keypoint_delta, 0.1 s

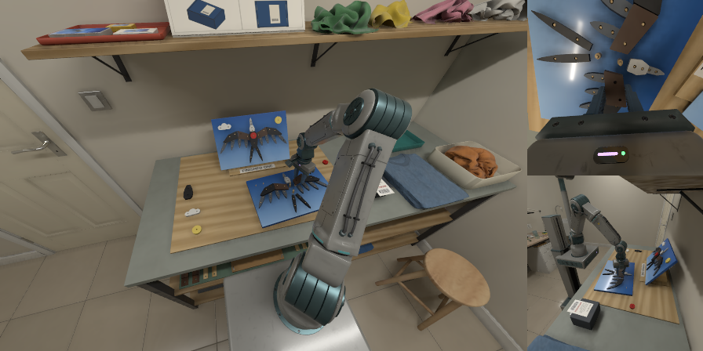R 176 646 582, -1 100 -1, -63 0 78, 34. Base. Head -14 47. Camera 1544, 0 73 68, 100 0 0

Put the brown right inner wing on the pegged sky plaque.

R500506500493499509509499489 E500500
